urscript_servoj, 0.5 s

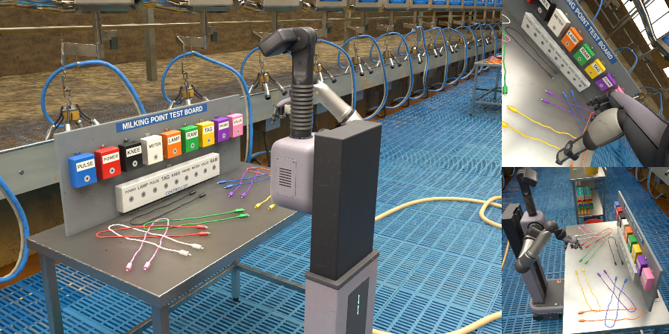R joints 141 100 84 121 92 98 -159, 356 -351 1120, 0 0 -100, 100 0 0, 61, tips 13 -11 103, 13 89 104, 5 37 63, -9 34 56. Torso joints 739. Base. Camera -718 1195 1530, 60 -75 -30, -78 -62 0
servoj([2.4690, 1.7409, 1.4634, 2.1053, 1.6064, 1.7143, -2.7726])
rq_move(63)
set_thumb([0.013, -0.011, 0.103])
set_index([0.013, 0.089, 0.104])
set_middle([0.005, 0.037, 0.063])
set_ring([-0.009, 0.034, 0.056])
set_torso([0.739])
set_base([0.000, 0.000, 0.0000])

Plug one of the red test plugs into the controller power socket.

servoj([2.4705, 1.7479, 1.4659, 2.1049, 1.6073, 1.7165, -2.7785])
set_thumb([0.013, -0.010, 0.103])
set_index([0.014, 0.089, 0.104])
set_middle([0.005, 0.036, 0.063])
set_ring([-0.009, 0.034, 0.055])
set_base([0.074, 0.043, 0.0534])
